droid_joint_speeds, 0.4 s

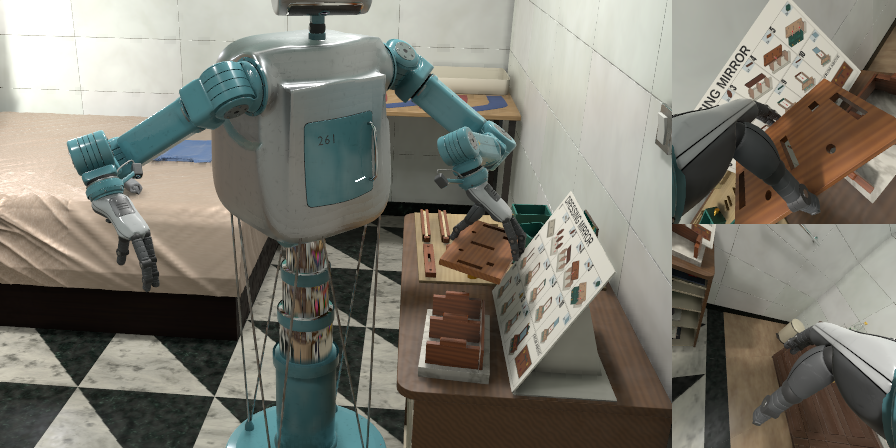R joints -46 31 74 124 79 -81 -23, 189 -540 239, -1 1 -100, 100 -1 -1, 96, tips 15 -12 123, 21 106 124, 4 106 125. L joints 51 29 -63 115 26 -108 87, 440 134 182, -11 -5 -99, -91 -41 12, 96, tips 16 24 117, 21 -114 120, 4 -114 122. Torso joints 398. Base. Camera 1348 -1089 832, -70 61 -38, 66 75 1

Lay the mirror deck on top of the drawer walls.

[0.00, 0.00, 0.00, 0.00, 0.00, 0.00, 0.00, 0.00, 0.000, 0.000, 0.000, 0.000, 0.000, 0.000, 0.000, 0.000, 0.000, 0.08, -0.77, -0.29, -0.98, -0.51, 0.09, 0.33, 0.00, 0.000, 0.000, 0.000, 0.000, 0.000, 0.000, 0.000, 0.000, 0.000, 0.001, 0.000, 0.000, 0.000]
